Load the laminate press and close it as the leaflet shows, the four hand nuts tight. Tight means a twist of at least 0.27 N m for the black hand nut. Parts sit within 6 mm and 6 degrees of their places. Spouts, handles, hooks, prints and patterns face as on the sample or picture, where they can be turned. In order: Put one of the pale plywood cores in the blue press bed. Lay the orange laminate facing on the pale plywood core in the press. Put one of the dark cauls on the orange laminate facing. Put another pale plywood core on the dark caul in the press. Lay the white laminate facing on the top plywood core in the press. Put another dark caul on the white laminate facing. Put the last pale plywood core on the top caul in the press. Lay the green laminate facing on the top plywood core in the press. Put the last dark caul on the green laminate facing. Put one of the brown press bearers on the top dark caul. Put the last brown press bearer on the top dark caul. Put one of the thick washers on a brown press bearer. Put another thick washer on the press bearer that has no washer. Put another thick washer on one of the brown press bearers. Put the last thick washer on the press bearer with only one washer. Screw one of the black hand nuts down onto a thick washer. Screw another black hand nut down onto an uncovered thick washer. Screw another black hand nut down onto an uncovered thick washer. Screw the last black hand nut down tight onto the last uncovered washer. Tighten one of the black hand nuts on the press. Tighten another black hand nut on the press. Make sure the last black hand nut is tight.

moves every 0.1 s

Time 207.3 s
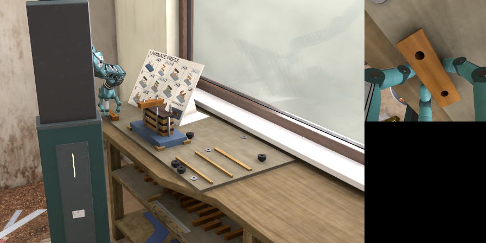C522 R404722834500600500587501450036t500478652i531518653m481511651e399634770

Rm508495496
R500499500
R500495500
R500490500
R500485500
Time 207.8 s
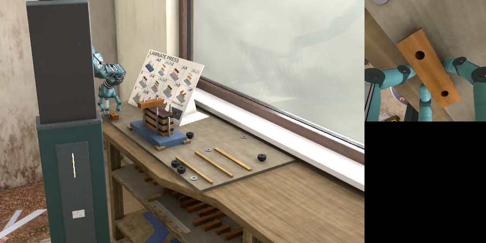C522 R404720835500600500587501450036t500478651i531518653m481511651e398636769

R501480499
R503467496500503500500
R508454492500506500500
R516450485500509500500
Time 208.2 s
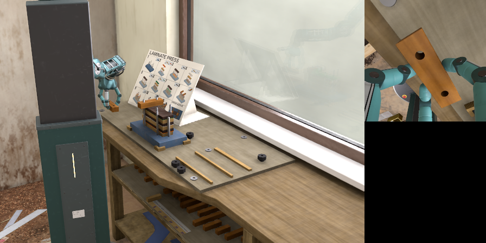C522 R405709834500600501585501448036t500478651i531518653m481511651e397641762

R522453479499513500500
R527459474499517500500
R530465471499519500500
R532471469499519500500
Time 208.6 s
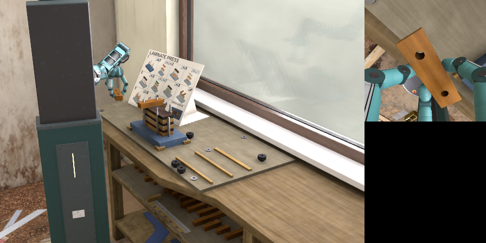C522 R416689823500600501570501429036t500478651i531518653m481511651e398646753

R532475469499519500500
R531479470500520500500
R532482470500520500500
R532485470499519500500
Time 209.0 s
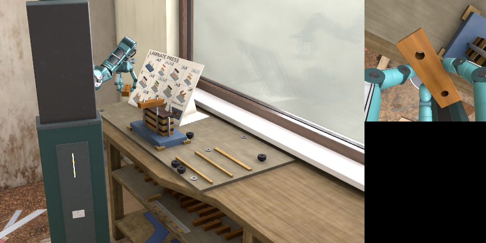C522 R430679810500600501547501412036t500478651i531518653m481511651e401648746

R532487470499519500500
R531488470499520500500
R531489470499520500500
R531491470500519500500
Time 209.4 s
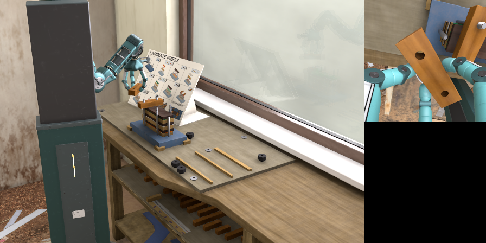C522 R443674797499600500520500402036t500478651i531518653m481511651e405649740

R531493470500519499500
R531495470499519499500
R532496470499519500500
R532498470500520500500
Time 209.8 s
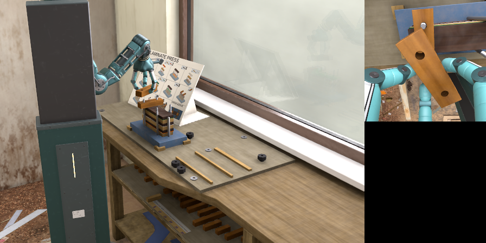C522 R457672784499600500491500400036t500478651i531518653m481511651e408649736

R532500470500520500500
R531502470499519500500
R530504470499519499500
R526506475500516499500
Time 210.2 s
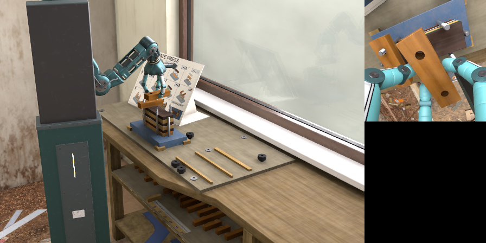C522 R470673771499600501463500407036t500479651i531518653m481511651e412648731

R520508480500513499500
R513508488499508500500
R507509493499504500500
R503505497
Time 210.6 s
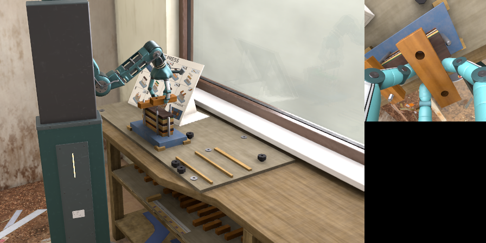C522 R476676765499600500451500413036t500479651i531518653m481511651e413648729

R500502499500501499500
hold
hold
hold
